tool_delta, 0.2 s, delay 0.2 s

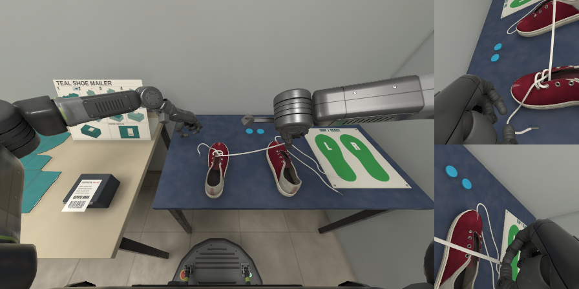R 239 364 316, 34 93 -13, 36 0 93, 0, tips 18 39 107, 19 52 109, 7 44 68, -10 41 61, -22 40 55. L -111 442 432, 4 100 -8, -89 0 -46, 6, tips 17 -32 107, 18 -62 108, 6 -43 74, -10 -40 66, -21 -39 60. Base. Head 0 46. Camera 601, 0 76 65, 100 0 0

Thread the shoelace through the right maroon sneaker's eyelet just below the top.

R486496497501500502500t501503499i501496498m500500500r500500500l500500500 L500500500500500500499t500500500i500501500m500500500r500500499l500500500 B500500500
